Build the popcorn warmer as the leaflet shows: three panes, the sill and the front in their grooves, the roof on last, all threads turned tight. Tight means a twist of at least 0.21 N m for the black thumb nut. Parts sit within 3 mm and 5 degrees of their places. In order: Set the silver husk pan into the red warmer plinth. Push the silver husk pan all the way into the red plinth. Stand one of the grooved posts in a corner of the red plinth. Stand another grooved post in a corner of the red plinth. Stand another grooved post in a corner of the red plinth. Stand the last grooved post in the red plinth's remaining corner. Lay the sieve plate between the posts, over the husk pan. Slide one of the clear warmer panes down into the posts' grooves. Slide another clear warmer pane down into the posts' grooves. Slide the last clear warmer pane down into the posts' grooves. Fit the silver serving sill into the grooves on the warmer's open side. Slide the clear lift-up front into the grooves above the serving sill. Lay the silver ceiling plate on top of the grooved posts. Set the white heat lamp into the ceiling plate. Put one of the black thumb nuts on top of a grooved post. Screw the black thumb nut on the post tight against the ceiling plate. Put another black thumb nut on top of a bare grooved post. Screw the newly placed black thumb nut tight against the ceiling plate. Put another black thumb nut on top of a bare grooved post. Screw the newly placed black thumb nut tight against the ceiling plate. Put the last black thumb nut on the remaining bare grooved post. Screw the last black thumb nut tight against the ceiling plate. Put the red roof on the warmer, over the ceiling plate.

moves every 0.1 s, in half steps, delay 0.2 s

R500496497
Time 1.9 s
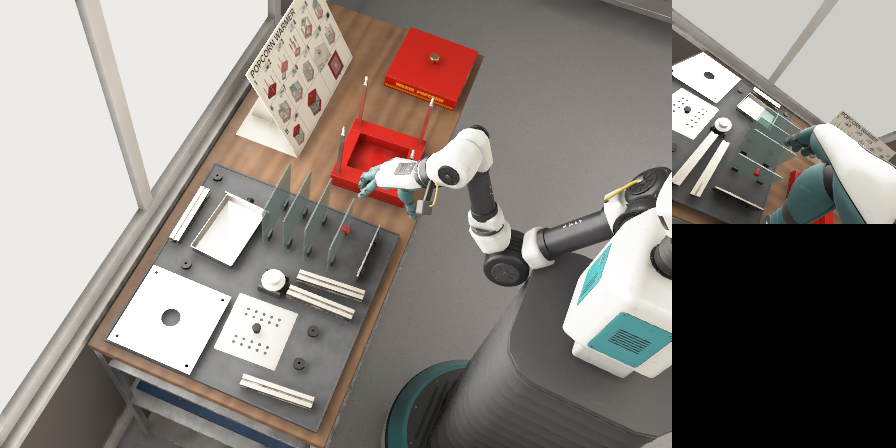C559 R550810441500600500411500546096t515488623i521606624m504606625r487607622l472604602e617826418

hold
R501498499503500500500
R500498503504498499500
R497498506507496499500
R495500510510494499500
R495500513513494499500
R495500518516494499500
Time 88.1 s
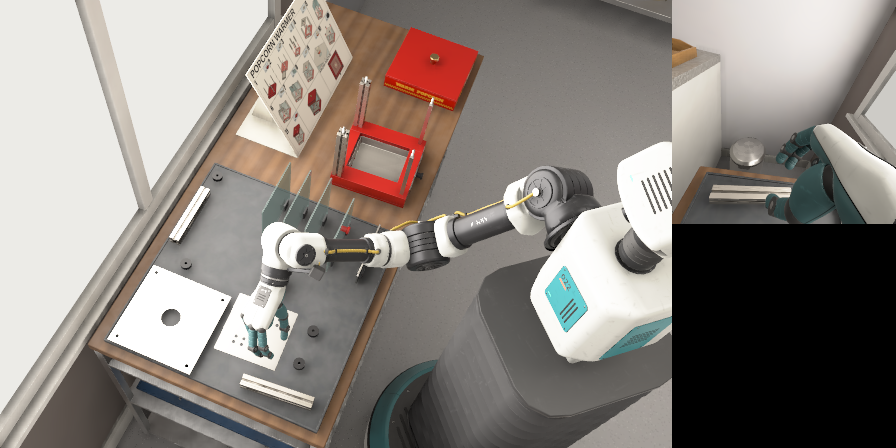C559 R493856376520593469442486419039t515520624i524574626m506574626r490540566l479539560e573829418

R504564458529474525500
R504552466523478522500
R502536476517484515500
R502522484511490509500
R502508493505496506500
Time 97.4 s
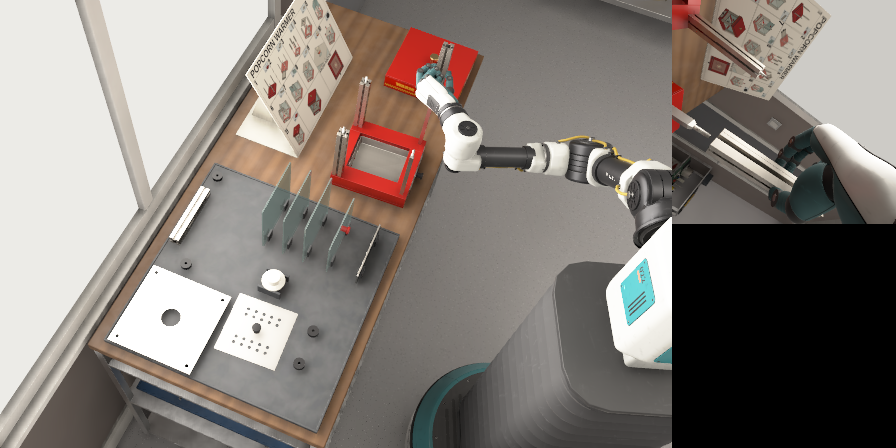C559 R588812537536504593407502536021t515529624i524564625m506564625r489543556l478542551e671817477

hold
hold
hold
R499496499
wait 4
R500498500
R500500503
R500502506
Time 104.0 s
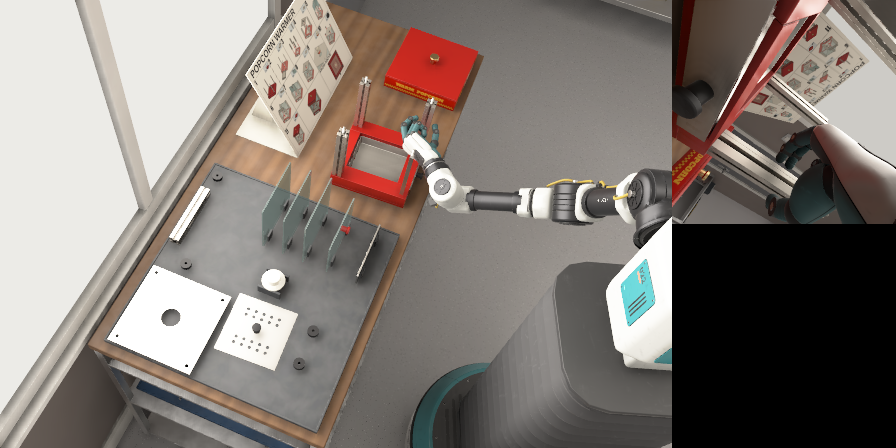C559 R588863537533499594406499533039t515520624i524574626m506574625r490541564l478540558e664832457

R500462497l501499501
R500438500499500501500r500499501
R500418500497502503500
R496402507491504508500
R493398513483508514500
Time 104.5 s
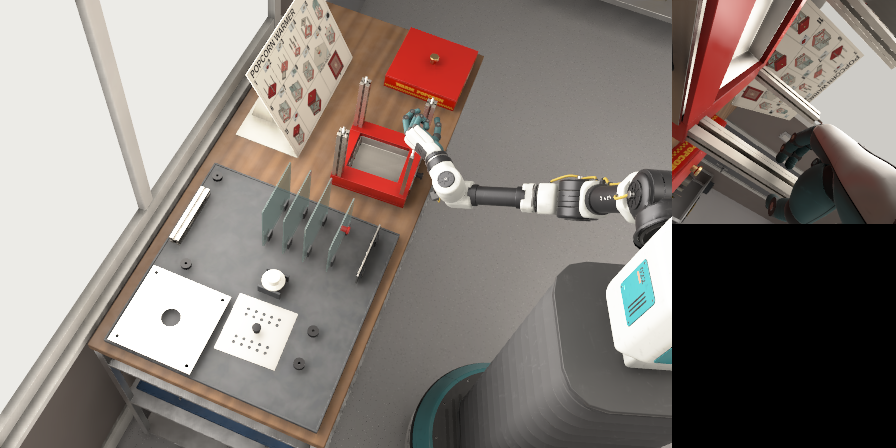C559 R588851538533500594406499533039t515520624i524574626m506574625r490540566l479539560e668830461

R487404521471512522500
R482414525462514527500
R481424529458514528500
R481434529457514530500
R482448531458516531500
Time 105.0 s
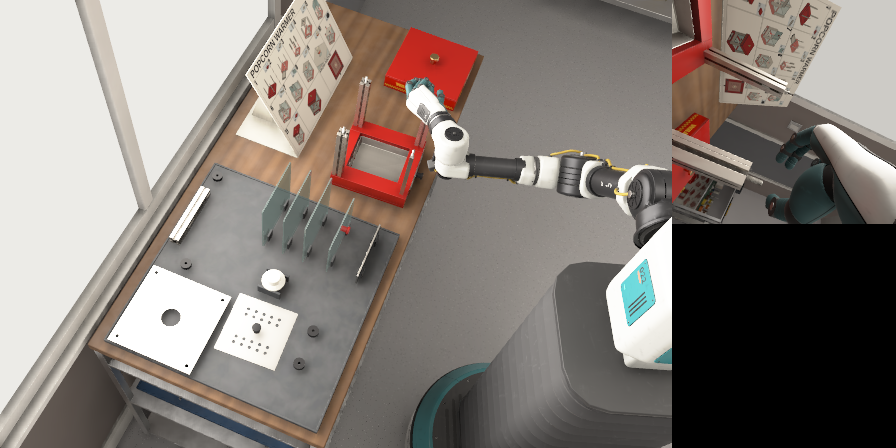C559 R585830544539533586410491544039t515520624i524574626m506574625r490540566l479539560e665820474

R483458532457516533500
R485472534455516531500
R485482534455516531500
R485494534457516533500
R485502534458514531500
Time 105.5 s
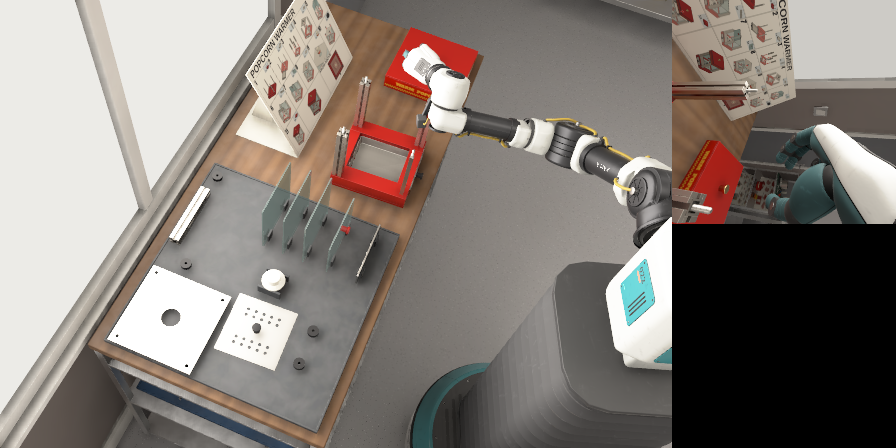C559 R581823552534573559421488560039t515520624i524574626m506574625r490540566l479539560e657807483

R488510531461512529500
R489512527467512526500
R494510520477510519500
R495506510486506511500
R499500501493502507500
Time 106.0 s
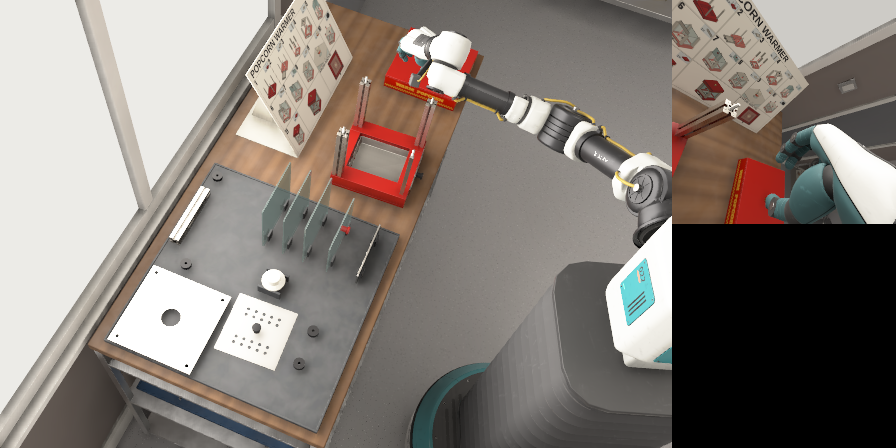C559 R577826559519594529432492572039t515520624i524574626m506574625r490540566l479539560e652800487

R500498497
hold
hold
hold
hold
R503496497
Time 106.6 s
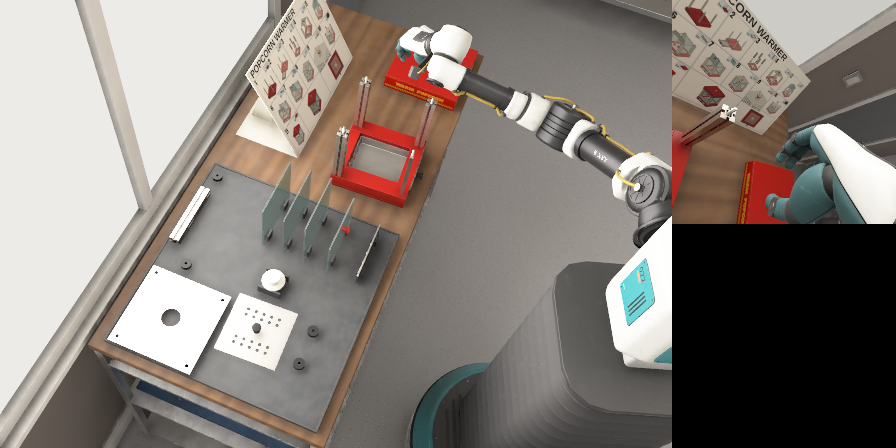C559 R576827560517595525432492573039t515520624i524574626m506574625r490540566l479539560e652800487

hold
R503496497
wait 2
B500500501
B504498507
B512495520
B521493535
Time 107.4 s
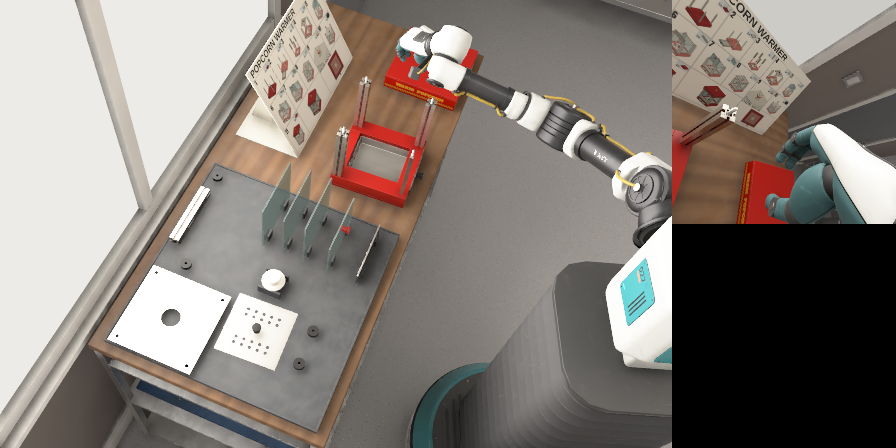C559 R575827559516595526432492573039t515520624i524574626m506574625r490540566l479539560e650800487

B528490548
B535488558
B539487565
B543486572
B543486573
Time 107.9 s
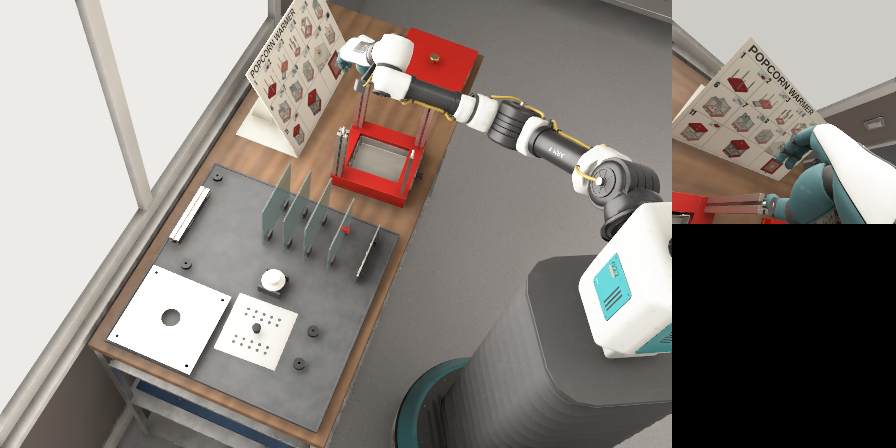C559 R525828544511595528419492559039t515520624i524574626m506574625r490540566l479539560e612800487

B542487571
B539488567
B535488559
B529490549
B522492538
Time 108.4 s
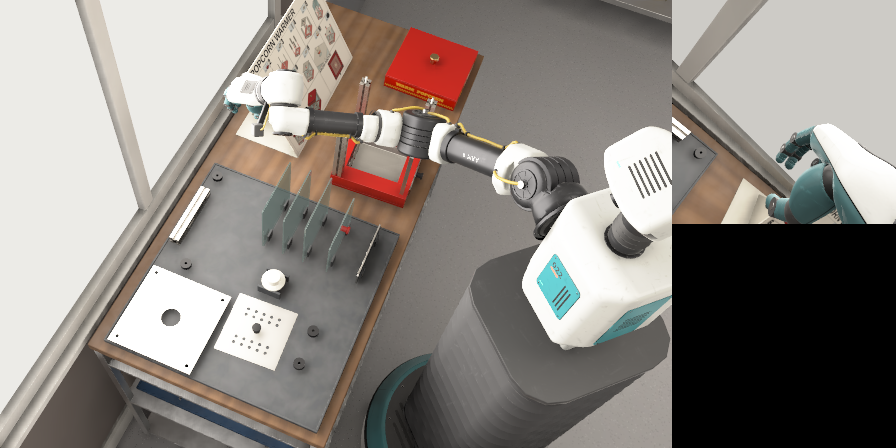C559 R463828508504595530407493536039t515520624i524574626m506574625r490540566l479539560e563800476

B513495523
hold
hold
hold
hold
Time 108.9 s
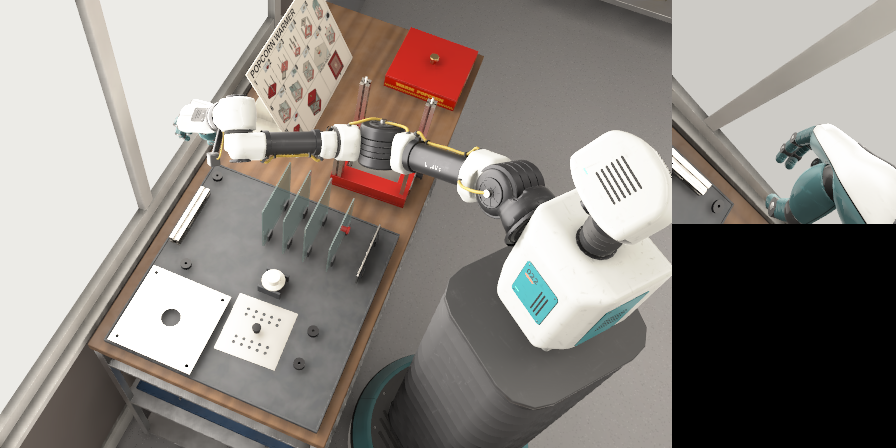C559 R447827494502595531405492529039t515520624i524574626m506574625r490540566l479539560e550799471

hold
hold
hold
hold
hold
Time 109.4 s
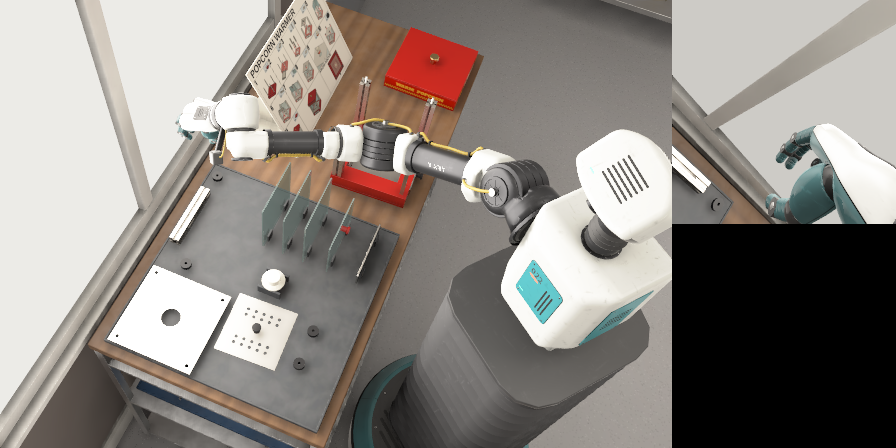C559 R447827495502595530405492529039t515520624i524574626m506574625r490540566l479539560e549800470

R504496499
R504504499e497508497
R503520497e499522499
R501538499e499538499
R501548499e497546497
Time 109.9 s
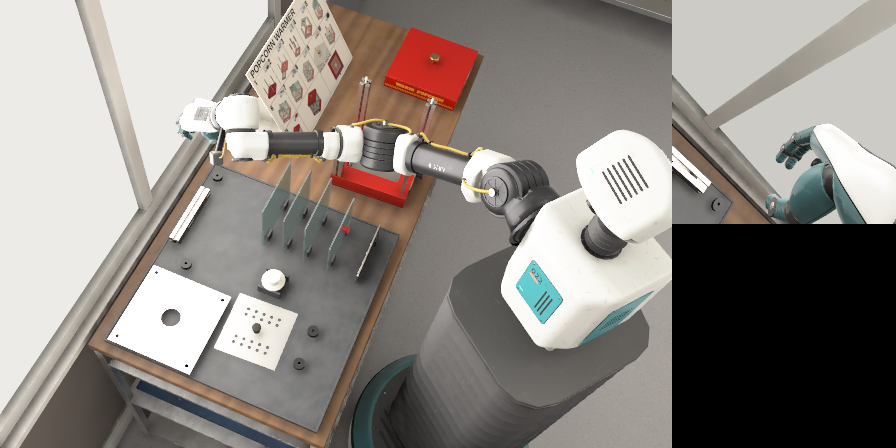C559 R448829495502595531405492529039t515520624i524574626m506574625r490540566l479539560e549801470

R501546499e499546499
R504542499e499544501
R504536499e497542503
R503536497e497542503
R503538497e496542501
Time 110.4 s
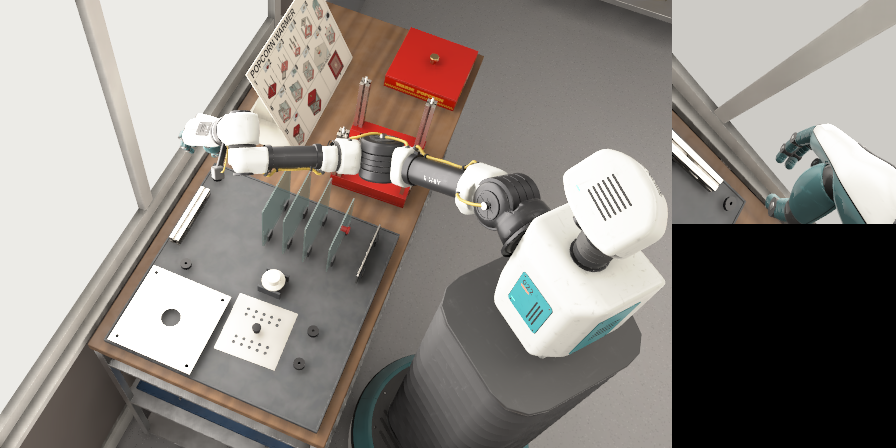C559 R448843495502595531405493529039t515520624i524574626m506574625r490540566l479539560e550813471

R501538499e497540503
R503536500e498538504
R504534499e500538506
R504524499e497532508
R503510497e497520506
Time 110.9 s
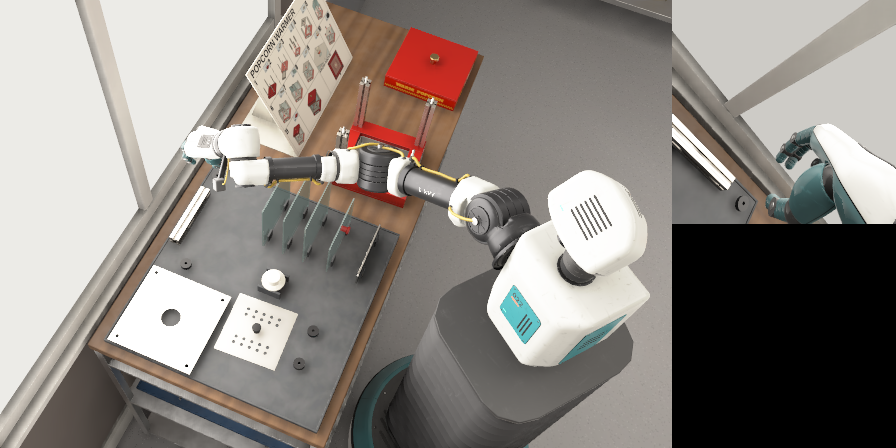C559 R448854495502595531405492529039t515520624i524574626m506574625r490540566l479539560e550824472

hold
hold
hold
hold
hold
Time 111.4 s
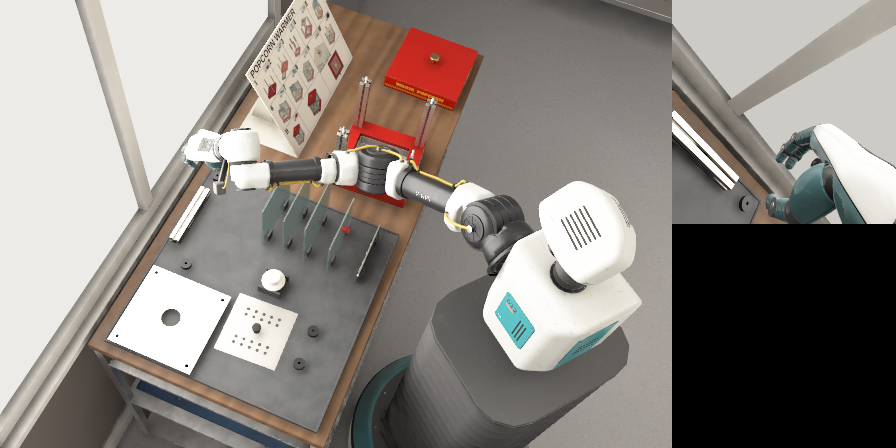C559 R447855494502595531405492529039t515520624i524574626m506574625r490540566l479539560e550826473

R500506497496500501500
R496514493489502502500
R489528486477504505500
R484538480466506507500
R478552477457506510500
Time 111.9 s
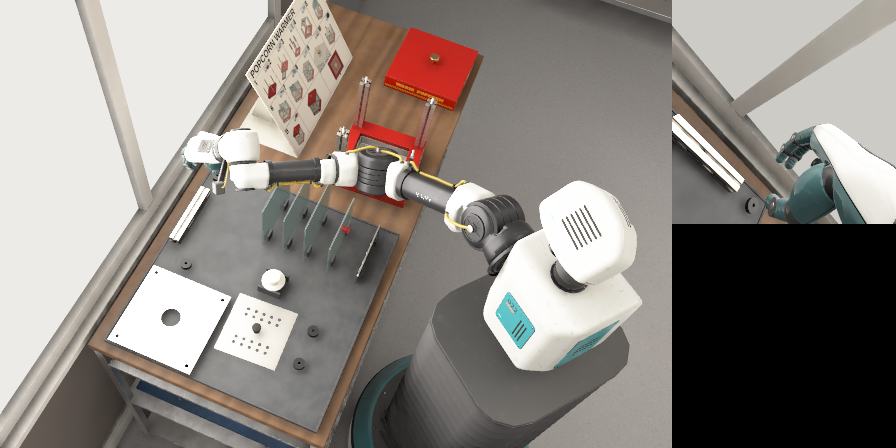C559 R446859493500598522405493531039t515520624i524574626m506574625r490540566l479539560e549827472

R474560472453506511500
R477556472456506511500
R481548477462506509500
R488532484473506506500
R495520489483504505500
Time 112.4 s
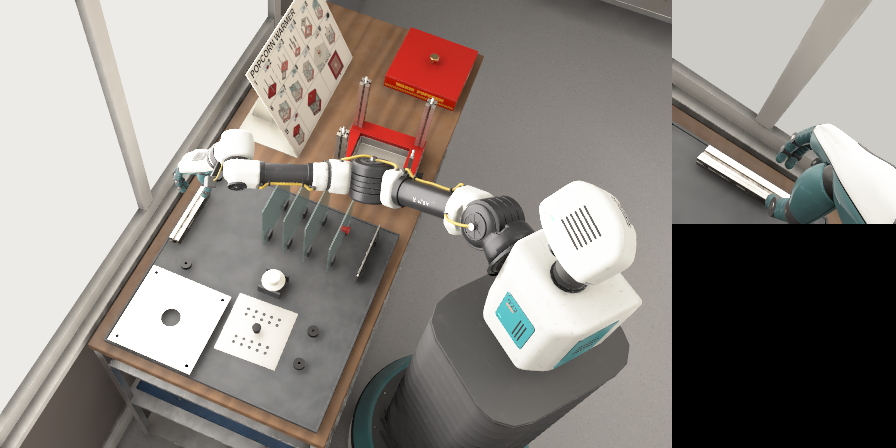C559 R439873485492598484407499538039t515520624i524574626m506574625r490540566l479539560e545829467

R500506494
hold
R504496499500500500500
hold
hold
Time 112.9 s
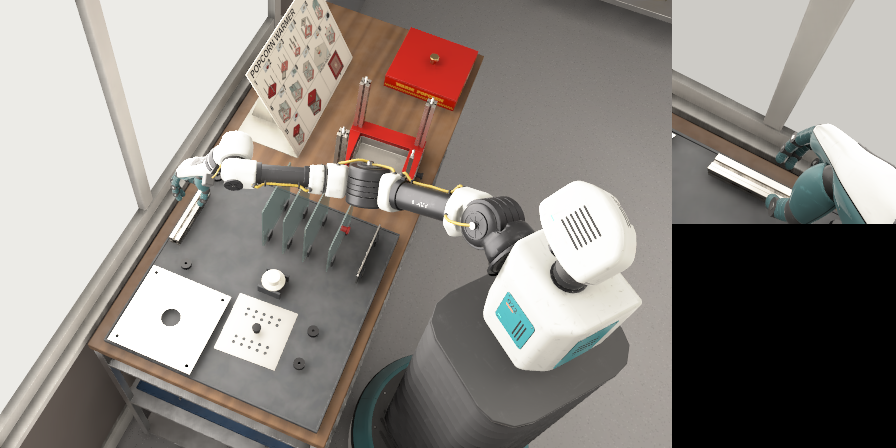C559 R438877484490597476408500539039t515520624i524574626m506574625r490540566l479539560e544830465

R504502499
R504510499
R506524497
R506534497
R506538497
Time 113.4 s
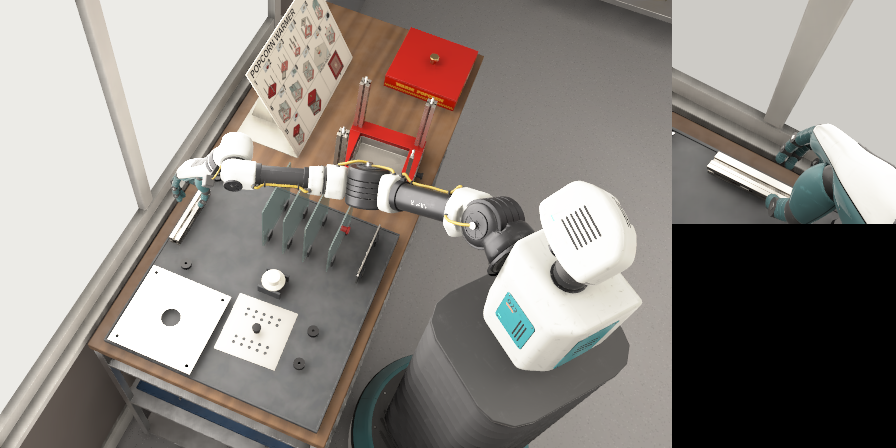C559 R438880484490597476408500539039t515520624i524574626m506574625r490540566l479539560e544830464

R504534499
R503528497
R504516499
R506506497
hold
